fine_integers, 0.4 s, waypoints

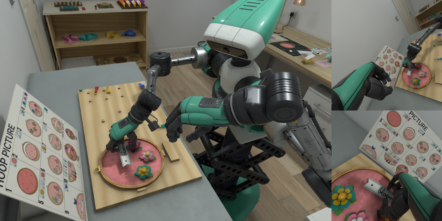R 578 157 878, 1 1 -100, 99 15 1, 15, tips 17 26 107, 17 66 108, 7 45 63, -10 43 55, -22 42 51. L 440 383 1157, 20 -16 -97, -77 59 -26, 12, tips 15 -33 125, 21 -60 125, 4 -60 126, -12 -61 122, -28 -63 109. Base. Camera 583 724 1504, -21 -76 -61, -97 22 6
57793,15661,87810,-20505,-23776,-171,1471,1688,2581,10696,1730,6621,10791,655,4483,6321,-1041,4336,5535,-2219,4203,5051,44020,38262,115669,-13329,27021,-3584,1196,1472,-3326,12472,2105,-6013,12533,412,-6033,12565,-1247,-6114,12175,-2752,-6302,10931,0,0,0

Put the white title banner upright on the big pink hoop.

58352,18636,85639,-20516,-23790,-320,0,1645,3071,10437,1848,5940,10547,657,4485,6313,-1017,4278,5554,-2135,4084,5164,44044,38269,115613,-13326,27023,-3596,1210,1460,-3291,12461,2103,-6011,12560,413,-6047,12571,-1249,-6075,12178,-2733,-6338,10930,23,55,0
